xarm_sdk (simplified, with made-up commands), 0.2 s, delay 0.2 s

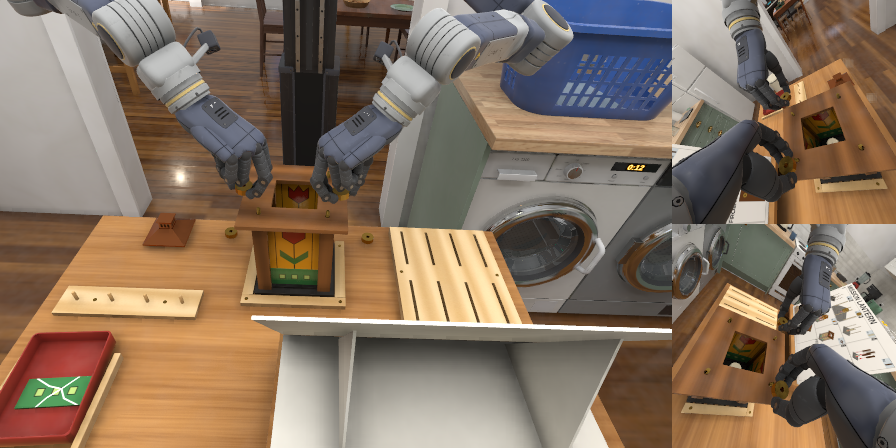R 498 -72 224, -1 0 -100, 34 94 0, 19, tips 15 29 124, 23 63 124, 7 62 125, -10 43 56, -22 42 51. L 499 77 223, -1 0 -100, -34 94 1, 18, tips 15 -30 124, 24 -63 125, 5 -63 125, -10 -42 56, -22 -41 51. Base. Camera 973 46 577, -74 4 -67, 0 100 6
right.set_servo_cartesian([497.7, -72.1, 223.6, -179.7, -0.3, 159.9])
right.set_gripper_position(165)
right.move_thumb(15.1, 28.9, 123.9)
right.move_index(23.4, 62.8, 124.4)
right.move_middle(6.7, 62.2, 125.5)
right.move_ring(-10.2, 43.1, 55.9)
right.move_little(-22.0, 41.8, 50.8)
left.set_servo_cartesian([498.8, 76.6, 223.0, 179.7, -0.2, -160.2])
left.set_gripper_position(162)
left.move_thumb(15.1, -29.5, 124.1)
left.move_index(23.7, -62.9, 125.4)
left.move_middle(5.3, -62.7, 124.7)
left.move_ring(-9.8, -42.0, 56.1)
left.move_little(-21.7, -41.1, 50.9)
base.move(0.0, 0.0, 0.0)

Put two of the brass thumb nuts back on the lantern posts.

right.set_servo_cartesian([502.8, -53.7, 205.7, -179.9, -0.1, 159.9])
right.set_gripper_position(36)
right.move_thumb(15.6, 48.0, 117.9)
right.move_index(22.2, 55.2, 121.9)
right.move_middle(5.8, 51.2, 121.2)
right.move_ring(-10.7, 43.5, 55.5)
right.move_little(-21.4, 41.4, 51.4)
left.set_servo_cartesian([503.3, 58.3, 204.8, 179.9, 0.0, -160.1])
left.set_gripper_position(29)
left.move_thumb(15.1, -49.6, 117.1)
left.move_index(22.0, -52.2, 121.3)
left.move_middle(5.3, -54.0, 120.8)
left.move_ring(-9.8, -43.0, 55.1)
left.move_little(-21.7, -42.1, 50.9)
base.move(0.1, 0.1, 0.0)
